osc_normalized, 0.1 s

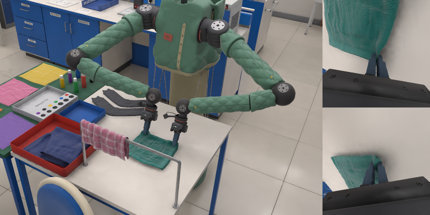R 597 73 32, 37 0 -93, -93 0 -37, 9. L 602 260 30, 38 0 -93, -93 0 -38, 5. Base. Camera 1940 863 1242, -74 -38 -56, -48 87 4

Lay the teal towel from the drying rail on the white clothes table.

[-0.003, 0.001, -0.003, 0.000, 0.000, 0.000, 0.90, -0.003, 0.001, -0.004, 0.000, 0.000, 0.000, 1.00, 0.000, 0.000, 0.000]
